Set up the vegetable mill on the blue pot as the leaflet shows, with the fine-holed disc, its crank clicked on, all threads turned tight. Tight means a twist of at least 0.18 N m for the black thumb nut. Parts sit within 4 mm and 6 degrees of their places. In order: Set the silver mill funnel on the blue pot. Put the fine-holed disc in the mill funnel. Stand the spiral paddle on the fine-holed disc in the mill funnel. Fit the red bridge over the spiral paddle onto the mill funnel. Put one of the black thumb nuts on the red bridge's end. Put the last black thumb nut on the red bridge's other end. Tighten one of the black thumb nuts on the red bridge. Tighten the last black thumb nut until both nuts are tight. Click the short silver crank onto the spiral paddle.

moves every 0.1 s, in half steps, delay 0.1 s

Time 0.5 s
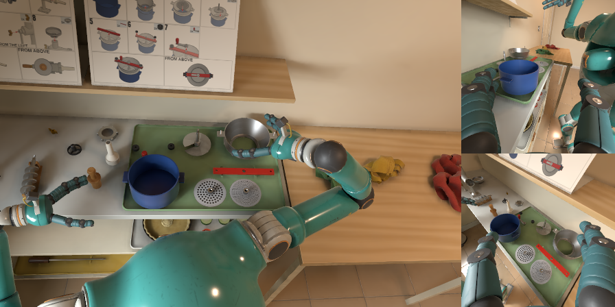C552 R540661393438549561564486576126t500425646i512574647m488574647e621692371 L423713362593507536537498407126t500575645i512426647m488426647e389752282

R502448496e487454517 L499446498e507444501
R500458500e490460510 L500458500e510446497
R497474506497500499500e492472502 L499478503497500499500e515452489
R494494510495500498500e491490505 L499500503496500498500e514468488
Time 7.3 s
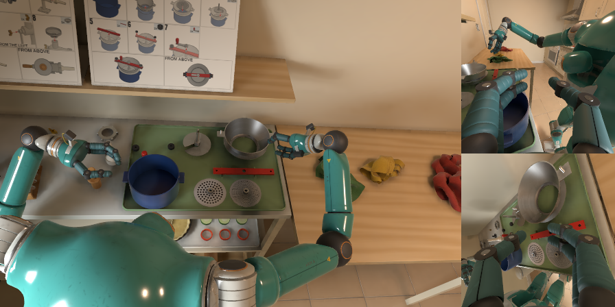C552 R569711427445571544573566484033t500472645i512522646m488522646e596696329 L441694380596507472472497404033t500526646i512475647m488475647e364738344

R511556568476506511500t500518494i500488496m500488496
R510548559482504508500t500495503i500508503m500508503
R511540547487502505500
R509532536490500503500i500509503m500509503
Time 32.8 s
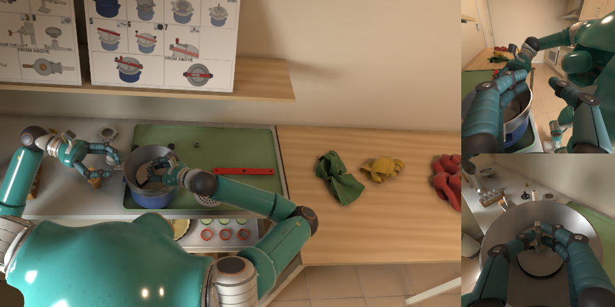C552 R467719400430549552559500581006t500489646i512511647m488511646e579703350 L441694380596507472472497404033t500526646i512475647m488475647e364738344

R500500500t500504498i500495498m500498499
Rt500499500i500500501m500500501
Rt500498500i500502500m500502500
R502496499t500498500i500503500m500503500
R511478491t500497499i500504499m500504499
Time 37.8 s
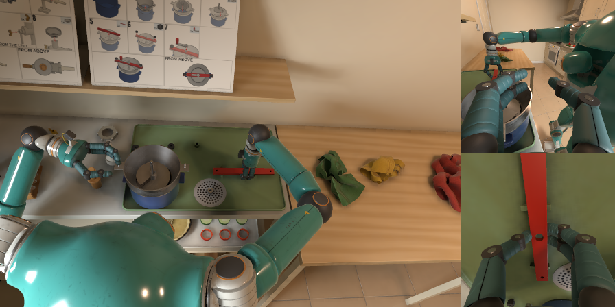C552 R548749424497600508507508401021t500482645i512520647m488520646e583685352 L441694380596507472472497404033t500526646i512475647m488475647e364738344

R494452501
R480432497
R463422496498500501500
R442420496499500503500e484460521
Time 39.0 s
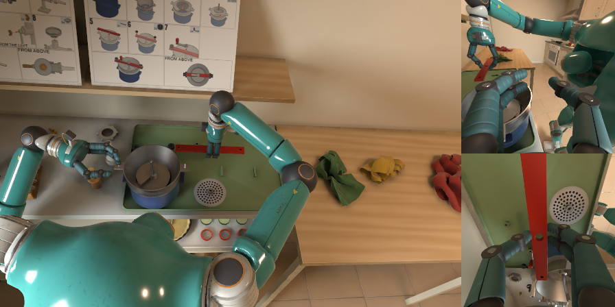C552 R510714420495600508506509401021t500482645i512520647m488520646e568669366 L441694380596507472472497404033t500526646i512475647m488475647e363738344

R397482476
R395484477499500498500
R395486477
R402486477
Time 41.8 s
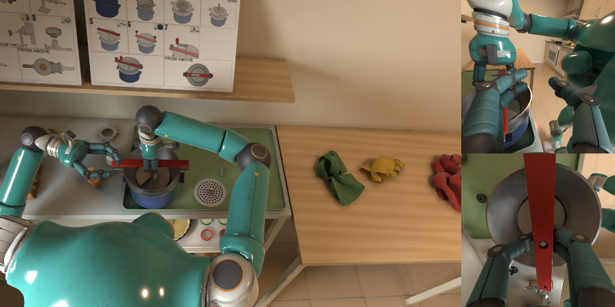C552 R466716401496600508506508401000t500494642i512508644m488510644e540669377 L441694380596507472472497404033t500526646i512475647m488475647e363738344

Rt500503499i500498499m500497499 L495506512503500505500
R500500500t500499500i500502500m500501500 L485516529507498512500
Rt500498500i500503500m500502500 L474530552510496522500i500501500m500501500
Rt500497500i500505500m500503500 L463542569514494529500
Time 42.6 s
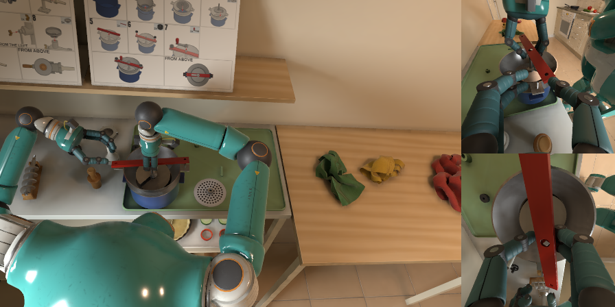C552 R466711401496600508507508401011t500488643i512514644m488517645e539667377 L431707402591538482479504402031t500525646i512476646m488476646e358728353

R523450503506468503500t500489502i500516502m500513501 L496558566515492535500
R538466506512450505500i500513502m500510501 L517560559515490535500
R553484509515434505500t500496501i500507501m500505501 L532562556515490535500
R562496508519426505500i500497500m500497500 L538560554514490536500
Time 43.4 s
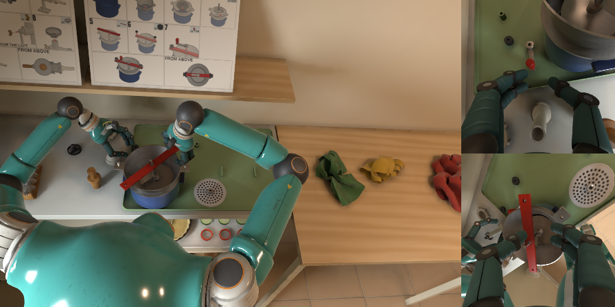C552 R485702404479595522577530444036t500474646i512527647m488527647e563667369 L439733428559581503486514402031t500525646i512476646m488476646e364718370

R561514511533424497500i500499500 L521536550504496539500
R561514511536428495500 L514530545501496538500e557472548
R561516509540430493500 L512522537498496538500e558472545
R561516509540430493500 L510516526497498539500e556468542
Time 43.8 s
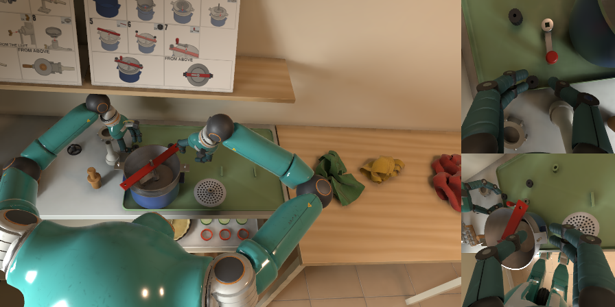C552 R498705407467589531594534501035t500474646i512526646m488526647e580672357 L442741439534594506485511402031t500525646i512476646m488476646e375712381

R563520510541432491500 L504514516494500538500e548464540
R564516512545436490500 L500506509494500533500e538456534
R564520512545440490500 L498504504492498527500e528460525
R561518511543448491500 L497498502495498519500
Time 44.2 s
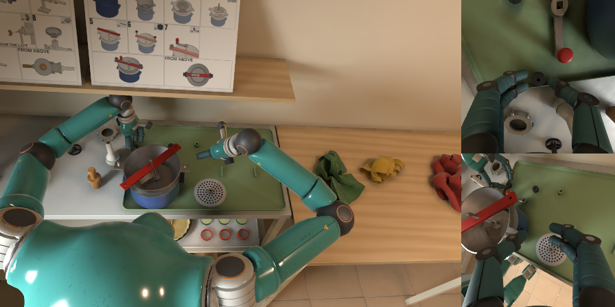C552 R514709410455580540579515559035t500474646i512525646m488526647e595678338 L443743442506600501484502401031t500525646i512476646m488476646e387702390

R554518511536462495500 L497500499498500513500e509478511
R543512508527476499500 L498502501
R526506506514488501500 L498500501
R511504503
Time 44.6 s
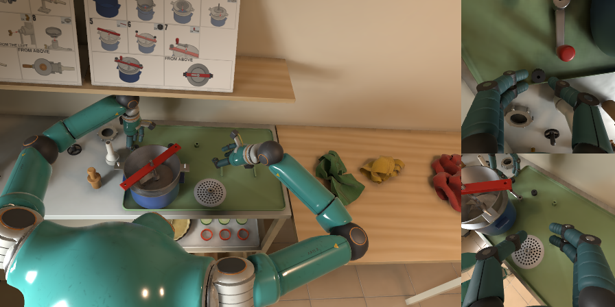C552 R523712411448572546566500575035t500474646i512525646m488526647e600681327 L442744442500600500484500401031t500525646i512476646m488476646e388699392

hold
R500500500
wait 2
Lt500501500i500499500m500499500
L504500495508496498500t500505500i500495500m500495500
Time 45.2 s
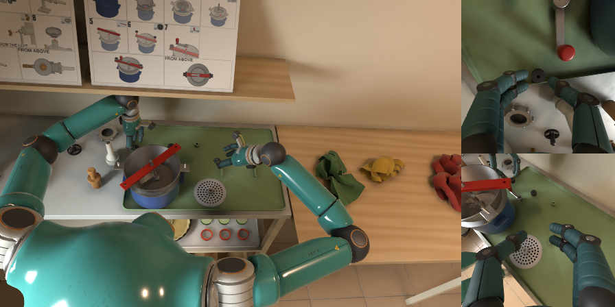C552 R523712411448572546566500575035t500474646i512525646m488526647e600681327 L442743442500600500484500401031t500525646i512476646m488476646e388699392

L506498487517492497500
L504494475524488493500
L499484466527484491500i500498500m500498500
L483464459524476489500
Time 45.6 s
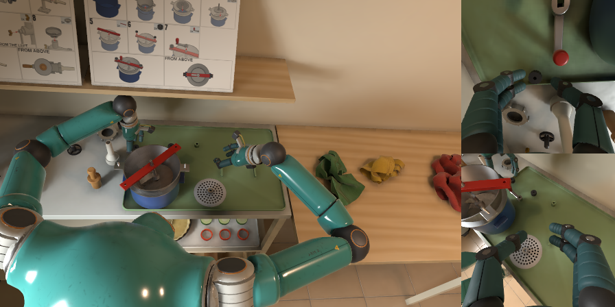C552 R523712411447572546566500575035t500474646i512525646m488526647e600681327 L443742438503599514491514401040t500529646i512472647m488472647e383701389

L473442456516472488500e442486478
L469420458505468488500e446448489
L473408460494466490500e454416501
L487406461489466493500e471400510
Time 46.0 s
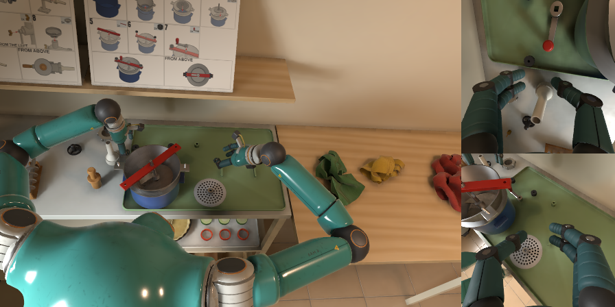C552 R523712411448572546566500575035t500474646i512525646m488526647e600681327 L437728429507597525514523404041t500530646i512471647m488471647e370698385

L506412458485466495500e490400515
L525424451485464495500e508408518
R500498500502500499500 L541434447485464495500e523416519
L556452441485464497500e538430522
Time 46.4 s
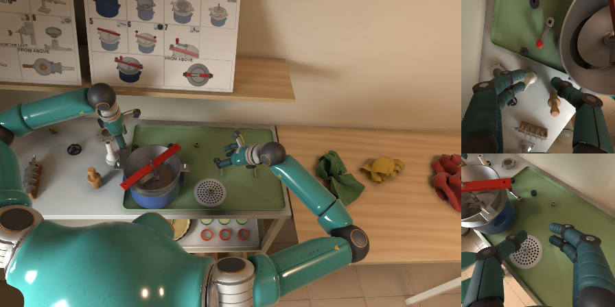C552 R523712411448572546566500575035t500474646i512525646m488526647e600681327 L441709418506599516543512410041t500530646i512471647m488471647e368673389

L565464440485464497500e552446523
L570480442486464499500e559456524
L571492446487464501500e564462523
L566506458488468502500e564482523
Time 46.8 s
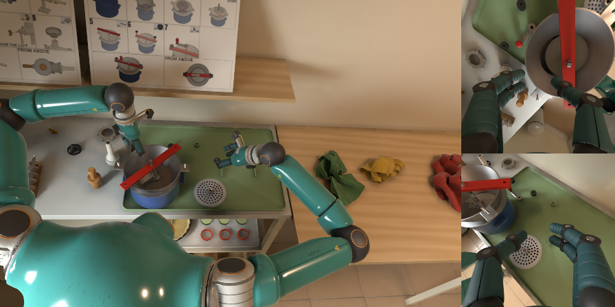C552 R523712411448572546566500575035t500474646i512525646m488526647e600680327 L453704406503600508563504422041t500530646i512471647m488471647e377664392

L558520472489474501500
L540528486492482502500
L526526497495490503500
L513520502
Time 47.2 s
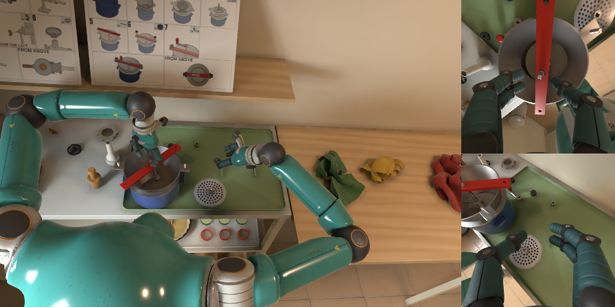C552 R523712411448572546566500575035t500474646i512525646m488526647e600681327 L465709401500600501575501434041t500530646i512471647m488471647e391664397

L505510502497498499500
hold
hold
hold
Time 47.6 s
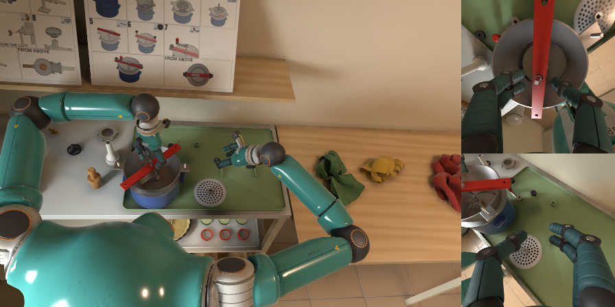C552 R523712411448572546566500575035t500474646i512525646m488526647e600681327 L465710401500600500576500435041t500530646i512471647m488471647e392665397

L502512496
L504524495t500495500i500504500m500504500
L502528496t500494500i500505500m500505500
L500524500i500505500m500505500
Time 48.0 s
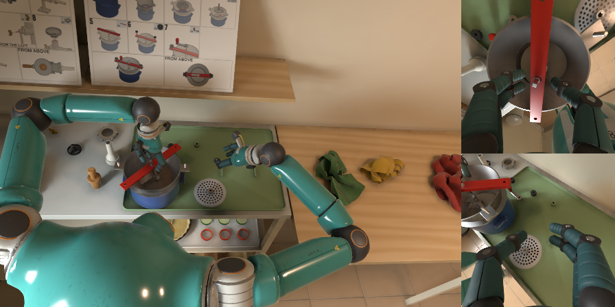C552 R523712411448572546566500575035t500474646i512525646m488526647e600681327 L466714400500600499576500435038t500528646i512473647m488473647e392666397

L499516498t500494500i500505500m500505500
Lt500494500i500505500m500505500
Lt500494500i500505500m500505500
Lt500494500i500505500m500505500
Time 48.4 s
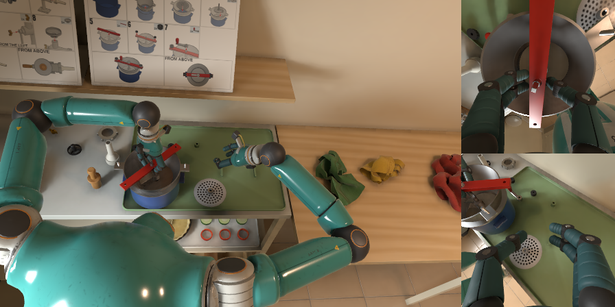C552 R523712411448572546566500575035t500474646i512525646m488526647e600681327 L466716400500600500576500435025t500521646i512478647m488478647e392668397

Lt500498500i500501500m500501500
Lt500492497i500506498m500506498
Lt500485493i500511496m500511496
Lt500480490i500515494m500515494
hold
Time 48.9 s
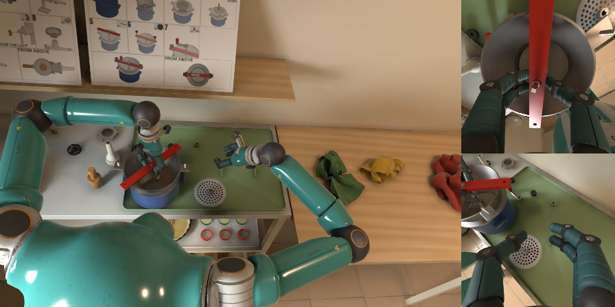C552 R523712411448572546566500575035t500474646i512525646m488526647e600681327 L466716400500600500576500435021t500518645i512480647m488480647e392668397

Lt500481492i500516494m500516494
L499498503498498497500
L499496503496498493500
L497494502492500491500
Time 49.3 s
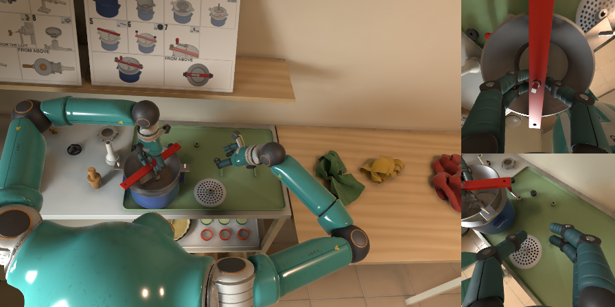C552 R523712411448572546566500575035t500474646i512525646m488526647e600681327 L466716400502600499576498436020t500518645i512480646m488480646e391668397

L497490502491500489500
L497486502493500492500
L497484502
L498478504501500502500
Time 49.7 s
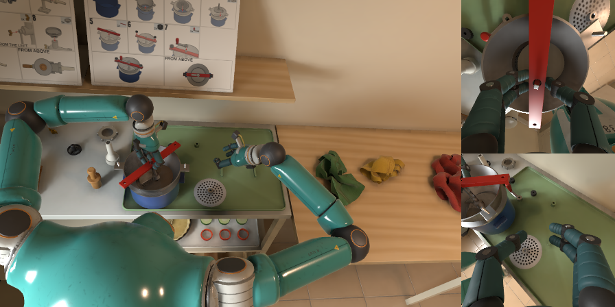C552 R523712411448572546566500575035t500474646i512525646m488526647e600681327 L465714400508599493576490436020t500518645i512480646m488480646e387669396

L497474502506500506500
L497474502508500509500
L498476501508500509500
L498484501505500509500
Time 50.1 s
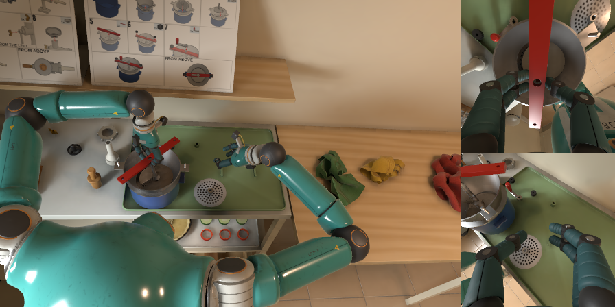C552 R523712411448572546566500575035t500474646i512525646m488526647e600681327 L464708401502600498576497435020t500518645i512480646m488480646e390664397

L498490501503500505500
hold
L500498500
hold
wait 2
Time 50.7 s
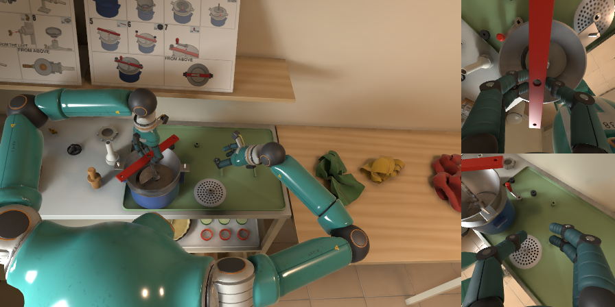C552 R523712411448572546566500575035t500474646i512525646m488526647e600681327 L464707401500600500576500435020t500518645i512480646m488480646e391663397

R478494494501500502500t500502500i500499500m500499500 L483498498500508500500
R454486485504500502500t500507498i500495499m500495499 L464496497500518500500
R427480477505502502500t500502500i500499500m500498500 L443496500500528500500
R409476473506504503500t500507498i500494499m500494499 L429498501500534500500
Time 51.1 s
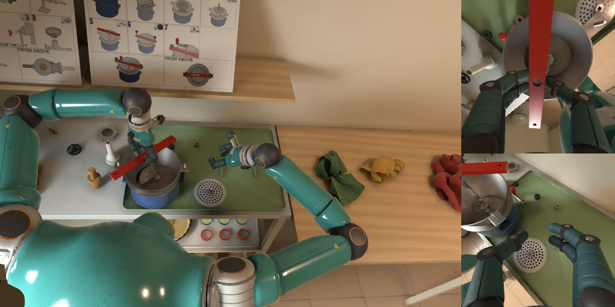C552 R514709409447570548567499575028t500478645i512523646m488523646e599681330 L457706401500600500568500427020t500518645i512480646m488480646e384663395

R399476472507504505500t500499501i500499501m500499501 L423498502500536500500
R398480470507502505500t500505499i500496499m500496499 L421498503500536500500
R400488469509504504500t500497501i500501500m500501500 L422500501500538500500
R402496468509504504500i500501500m500501500 L422500501500538500500
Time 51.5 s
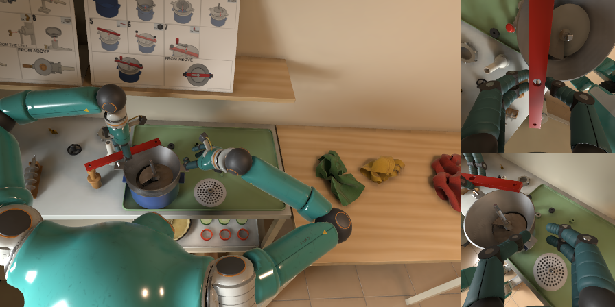C552 R495705404447566553568497573024t500480645i512521646m488521646e593684340 L443706402500600500549500413020t500518645i512480646m488480646e372664390

R410504459510504506500t500497501 L421500503498538501500
R425512453509506504500 L423500502499536503500e438490452
R449514460506506503500 L429500501501534502500
R468510472505502504500 L434500501500532500500
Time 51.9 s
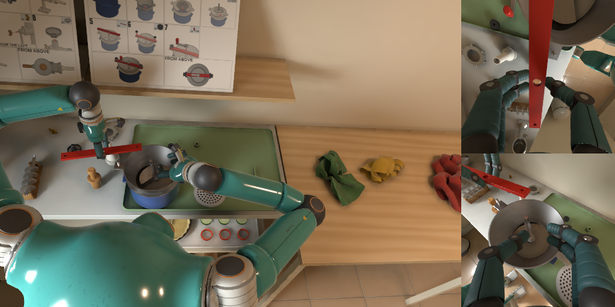C552 R477707395447560559571494570028t500477645i512522646m488522646e581691353 L426706402500600500523500403020t500518645i512480646m488480646e358663381

R482508485 L451502503498524501500
R492504493500500500500 L469500502500516500500
L485500502500510500500
L494498501
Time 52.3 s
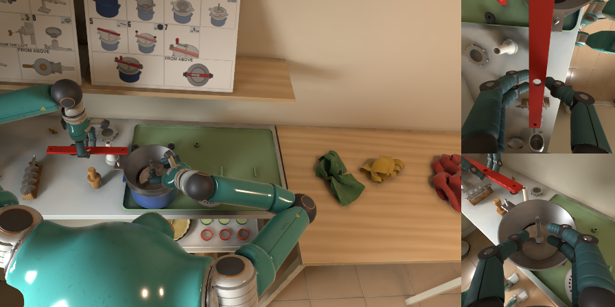C552 R473708392447559561572494569028t500477645i512522646m488522646e576695356 L416706402500600500506500400020t500518645i512480646m488480646e349662372

L498498501
hold
L500500500
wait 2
R490514510503500501500
R480530521
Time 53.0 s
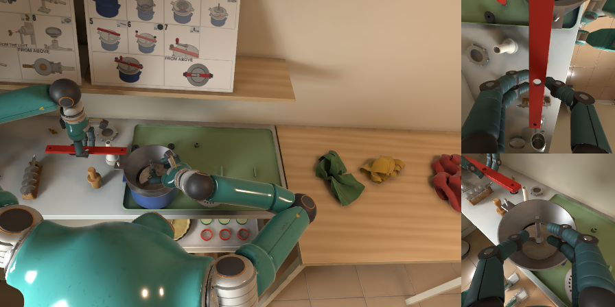C552 R474708392447559560572494569028t500477645i512522646m488522646e576695356 L416706402500600500506500400020t500518645i512480646m488480646e349661372

R477536525
R479532524500502500500t500504500i500497500m500496500
R481530520t500505500i500496500m500495500
R484524516t500505500
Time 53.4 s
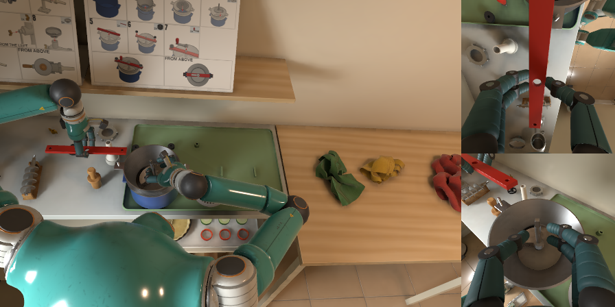C552 R469715397447558561572493569027t500478645i512522646m488521646e572701357 L416706403500600500506500400020t500518645i512480646m488480646e349661372

R492516509t500505500i500496500m500495500
Rt500505500i500496500m500495500
R500500500t500505500i500496500m500495500
Rt500505500i500496500m500495500
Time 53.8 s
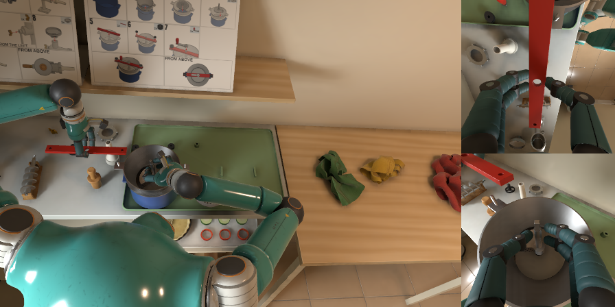C552 R467718400447558562572493569015t500484645i512517646m488515647e570703357 L416706402500600500506500400020t500518645i512480646m488480646e349661372

Rt500505500i500496500m500495500
Rt500501500i500496500m500499500 Lt500482492
Rt500501499i500501500
Rt500504498i500498499m500497498
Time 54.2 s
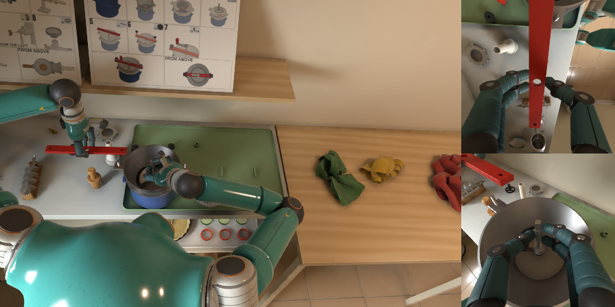C552 R467718400447558562572493569008t500487646i512513647m488512647e570703357 L416706402500600500506500400020t500518645i512480646m488480646e349661372

Rt500508497i500496499m500494498
R500498500t500510496i500494497m500492497
R500482500i500494498
R500470500501496502500
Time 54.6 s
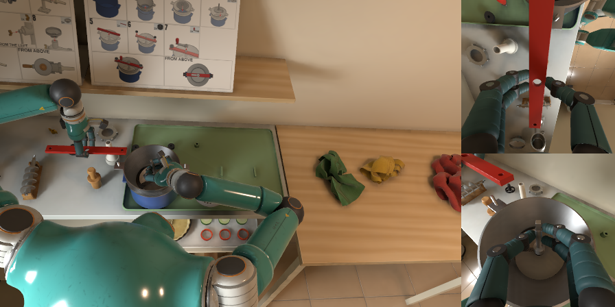C552 R467718400447558562572493569007t500489645i512513646m488512647e570703357 L416706402500600500506500400020t500518645i512480646m488480646e349661372

R501474502505486509500
R503488501505478518500i500494498
R505498502507474521500m500496499
R505500502507472521500i500493497
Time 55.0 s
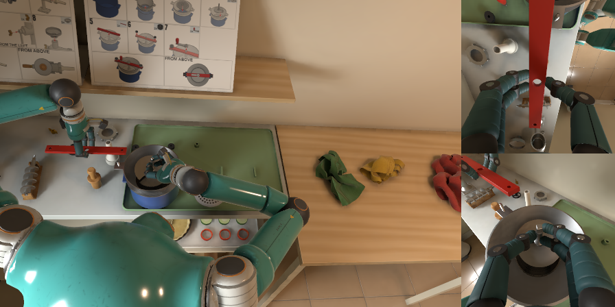C552 R467713400438554558566496575004t500490645i512513646m488509646e575701355 L416706402500600500506500400020t500518645i512480646m488480646e349661372

R505500502505478518500e536490470
R503500501504484511500
R501500502502492508500
hold
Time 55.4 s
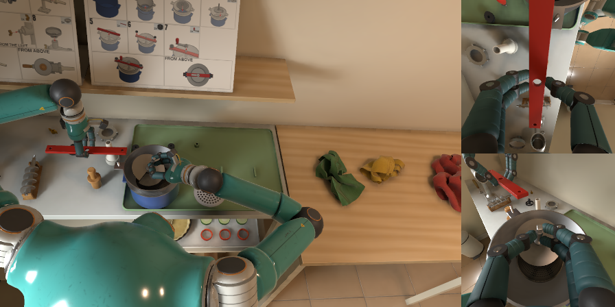C552 R468714400424543548553499585004t500490645i512513646m488509646e582700348 L416706402500600500506500400020t500518645i512480646m488480646e349662372

R500500500501498502500
hold
R500500500500500500500
hold
